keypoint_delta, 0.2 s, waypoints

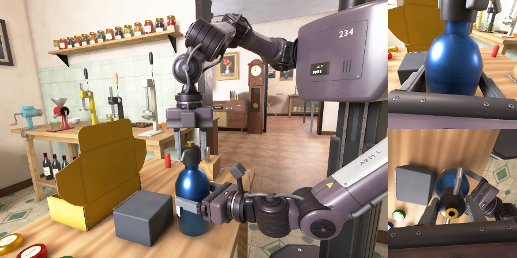R -12 158 476, 0 100 0, 100 0 -7, 49. L -14 268 480, -79 9 61, 61 0 79, 92. Base. Camera 1126, -1 19 98, 100 4 0

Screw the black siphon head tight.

R499501502534500497466499502 L500500501494500491506500506 B500500500
